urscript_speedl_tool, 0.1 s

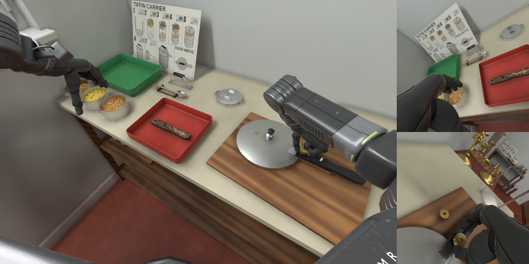R 287 499 358, 0 100 1, 94 0 -35, 17, tips 15 30 124, 24 62 126, 6 63 125, -10 43 56, -22 41 51. L -309 316 430, 0 100 0, -22 0 -97, 96, tips 15 12 123, 21 -106 124, 4 -106 125, -13 -107 122, -28 -104 102. Base. Camera 1368, -5 75 67, 100 7 0

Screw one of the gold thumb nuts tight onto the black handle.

speedl(in_tool([-0.003, -0.003, 0.000, 0.02, 0.06, 2.03]), a=5) # right
rq_move(248) # right
set_thumb([0.000, 0.000, 0.000]) # right
set_index([0.000, 0.000, 0.000]) # right
set_middle([0.000, 0.000, 0.000]) # right
set_ring([0.000, 0.000, 0.000]) # right
set_little([0.000, 0.000, 0.000]) # right
speedl(in_tool([-0.001, 0.003, -0.001, 0.00, 0.00, 0.00]), a=5) # left
rq_move(0) # left
set_thumb([0.000, 0.000, 0.000]) # left
set_index([0.000, 0.000, 0.000]) # left
set_middle([0.000, 0.000, 0.000]) # left
set_ring([0.000, 0.000, 0.000]) # left
set_little([0.000, 0.000, 0.000]) # left
set_base([0.000, 0.000, 0.00])
